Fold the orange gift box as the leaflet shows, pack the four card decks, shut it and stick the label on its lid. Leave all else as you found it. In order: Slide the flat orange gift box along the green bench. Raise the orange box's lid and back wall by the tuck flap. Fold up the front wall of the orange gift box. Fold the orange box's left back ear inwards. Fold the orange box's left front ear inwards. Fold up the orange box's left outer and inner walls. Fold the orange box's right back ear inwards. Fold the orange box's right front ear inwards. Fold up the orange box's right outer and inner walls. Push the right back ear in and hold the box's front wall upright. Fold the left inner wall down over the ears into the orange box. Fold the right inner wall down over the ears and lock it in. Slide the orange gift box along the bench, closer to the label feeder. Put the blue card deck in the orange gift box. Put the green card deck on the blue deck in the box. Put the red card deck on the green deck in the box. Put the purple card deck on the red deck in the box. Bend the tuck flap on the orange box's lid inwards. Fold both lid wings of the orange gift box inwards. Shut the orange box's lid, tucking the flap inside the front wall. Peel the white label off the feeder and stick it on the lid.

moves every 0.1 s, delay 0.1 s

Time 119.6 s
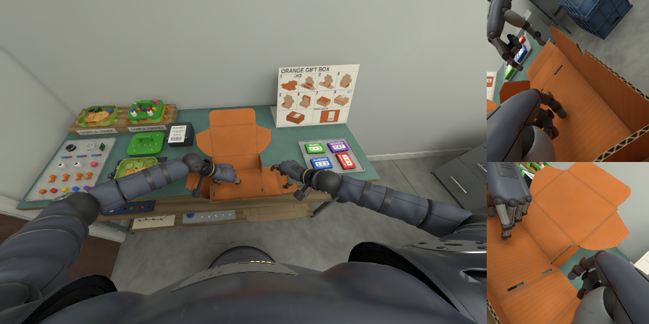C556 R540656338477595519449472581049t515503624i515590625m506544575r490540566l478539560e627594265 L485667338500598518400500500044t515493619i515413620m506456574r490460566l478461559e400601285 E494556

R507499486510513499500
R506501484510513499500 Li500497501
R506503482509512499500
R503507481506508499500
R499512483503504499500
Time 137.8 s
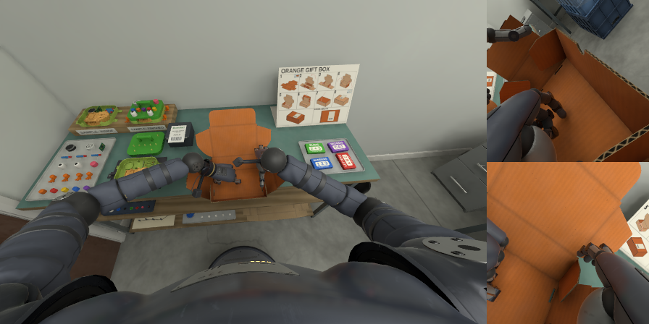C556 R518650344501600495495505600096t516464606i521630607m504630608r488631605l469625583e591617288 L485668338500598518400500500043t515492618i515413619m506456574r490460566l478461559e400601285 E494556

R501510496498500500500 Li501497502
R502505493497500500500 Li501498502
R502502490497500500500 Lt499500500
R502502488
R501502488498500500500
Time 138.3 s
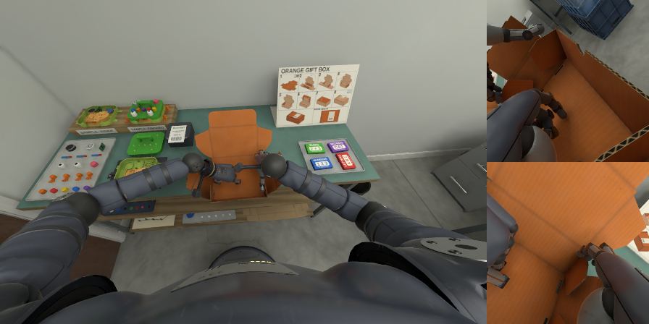C556 R519652339501600492495508600096t516464606i521630607m504633606r488631605l469625583e593618286 L485667338501598518400501500042t515492618i515414620m506456574r490460566l478461559e400601285 E494556

R501503489 Li501497501
R502504489m500496503 Lt501500500
R502505489497500500500m500495503
R502505489 Lt501501501
R502503492503500500500m500494504
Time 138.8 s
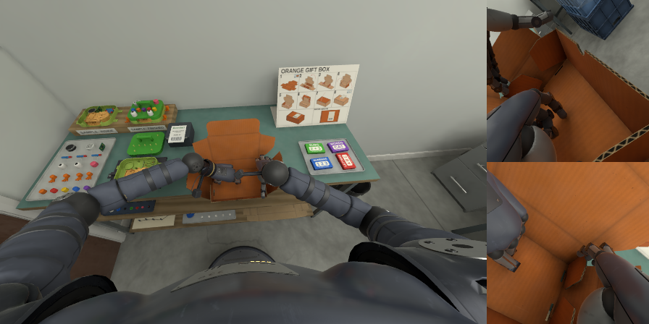C556 R519652334500600492495508600096t516464606i521630607m504633606r488631605l469625583e594619283 L485667338501598518400501500042t515492618i515414620m506456574r490460566l478461559e400601285 E494556

R501499496510500500500
R500495499513500501500
R500493499515500501500m500502499
R500493498515500501500 Li501496500
R500493498515500501500e507500490
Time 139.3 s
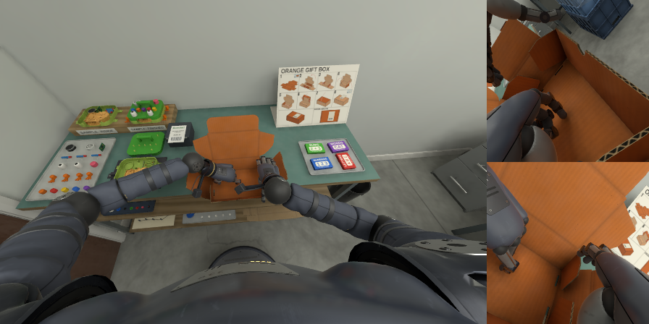C556 R520649332499599517495483598096t516464606i521630607m504629609r488631605l469625583e598620275 L485667338500598518400500500042t515492619i515414620m506456574r490460566l478461559e400601285 E494556

R500494499516500501500m500501499e507499490
R500494499515500501500 Lt500502500
R500497499510500501500
Li500497501
R500501501
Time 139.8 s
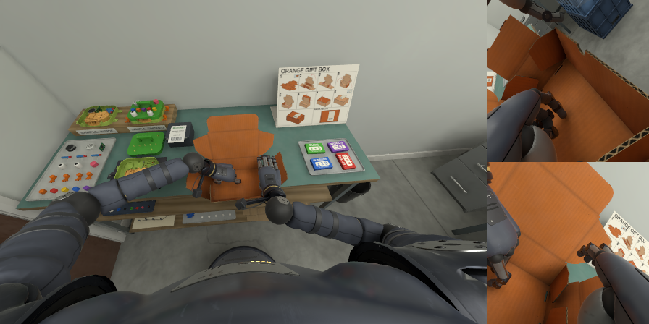C556 R520646332498593538495462592096t516464606i521630607m504630608r488631605l469625583e601620271 L485668338500598518400500500042t515492619i515413619m506456574r490460566l478461559e400601285 E494556

hold
Rt500502502i500498502m500498502r500498502l501498502 Lt501502500
R500505501i500498501m500499500
R500510501501500500500t500501501i500498501m500499501l501500501
R500511500t500502501i500498501
R499509500501500500500t500505503i500496502m500498501 Li501496501
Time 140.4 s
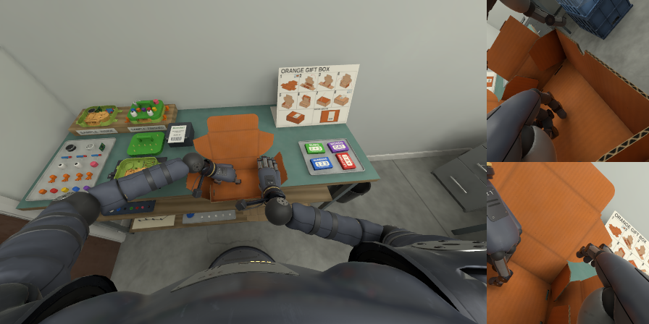C556 R520649331498592538495461592096t516466608i521627609m504629609r488629606l470624585e601620270 L485668338500598518400500500043t515493619i515414619m506456574r490460566l478461559e400601285 E494556

R499505505t499500500i500501500m500499501
R499501509t500500501i500501499r500495504l501496505
R499499513499500500500t500502502i499500500
R499498515499500500500t500500501i500501500r500501499l500500499 Li501496502
R499499515497500500500i500501500
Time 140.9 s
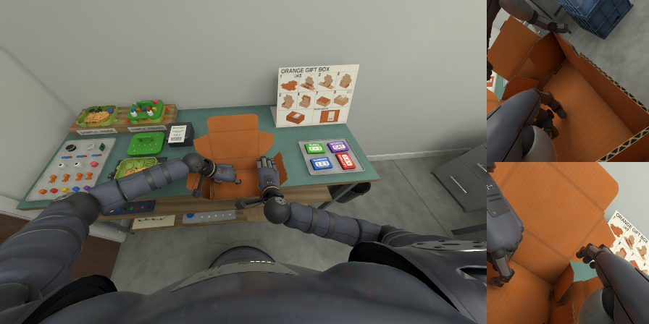C556 R519650335498593538495462592096t515466608i521626609m504628610r488625610l471621589e599620272 L485668338500598518400500500043t515493619i515414619m506456574r490460566l478461559e400601285 E494556

R499501514496500499500e497497513
R500503513494500499500t501501500
R500505511491500500500
R499508508487502500500 Li501496501
R498510506484504500500t500502501
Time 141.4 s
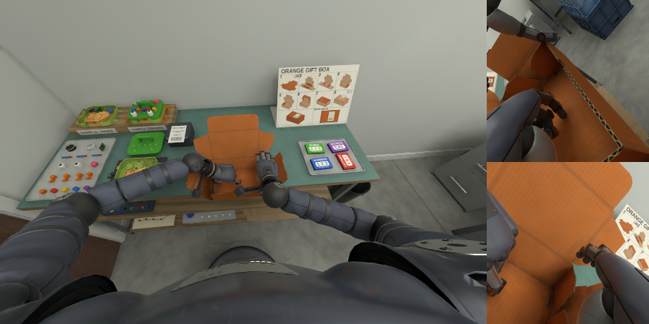C556 R519651340499596528495472596096t515465608i521628609m504628610r488629607l471621588e598619277 L485668338501598518400501500044t516494619i515414620m506456574r490460566l478461559e400601285 E494556

R498509504486504500500
R498506502490503500500 Lt499500500i501496500
R499505501493502500500
R499504501495501500500t502502501 Lt499499500
R499504500497502500500 Lt499499501
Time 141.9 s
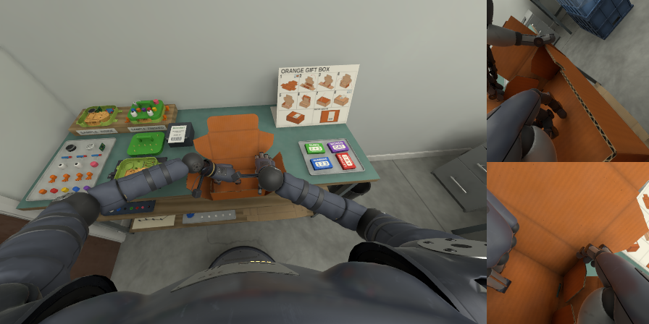C556 R518654340500600505501495600096t514466608i521628609m504630609r488629607l471621588e592620282 L485668338500598518400500500044t515494619i515413620m506456574r490460566l478461559e400601285 E494556

R499504498499503500500t502501501
R498505497500504500500t501500500i500499501m500498501r500495504l501498502
R497505496500506500500t500502502i500497502m500497502
R495505496500508500500m500496502 Lt499500500
R494505497500509499500t500503502r500498502
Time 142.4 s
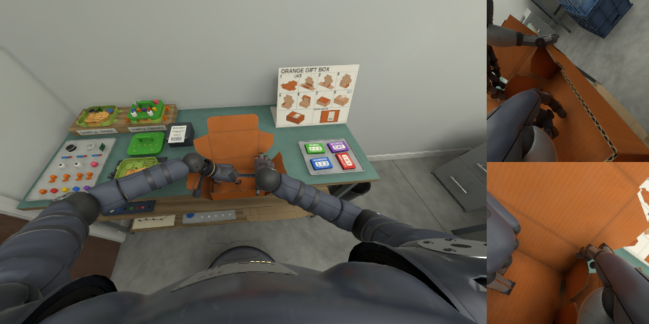C556 R516655339500600505509495599096t515467609i521626610m504632607r488625610l472618592e588623281 L485668338499598518400499500043t515493619i515413620m506456574r490460566l478461559e400601286 E494556

R494505497499508499500t501503502i500498501m500495503r500498501l500501499e486506501 Li501498501
R495505497499507500500e489504501
R497505499499506500500t502501501
R498505499499504500500t502500500i500501500
Rt503499500i500503499r500506495l498506493 Li501498501
